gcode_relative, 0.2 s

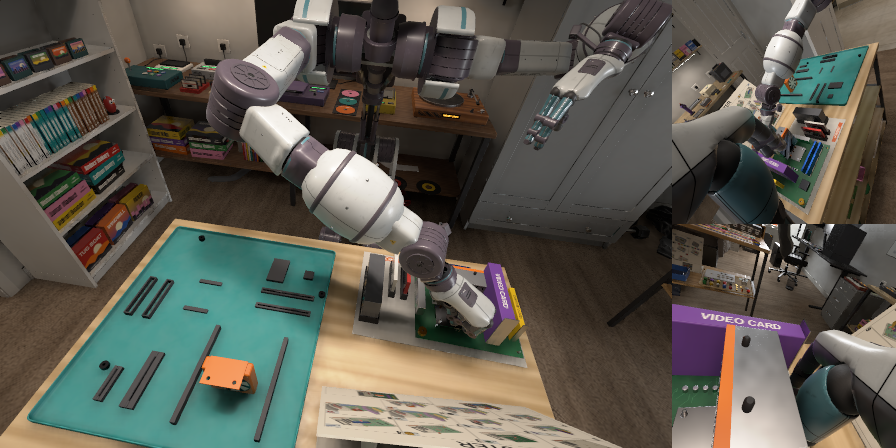R 681 280 59, -16 10 -98, 49 87 1, 0, tips 23 48 152, 24 77 154, 9 56 79. L 331 429 385, 0 0 -100, -77 64 0, 119, tips 21 12 152, 34 -127 155, 9 -129 155. Base. Camera 1107 16 694, -74 -7 -67, -15 99 7

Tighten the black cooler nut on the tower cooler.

T1 G91 G1 X1.9 Y-1.3 Z-0.2
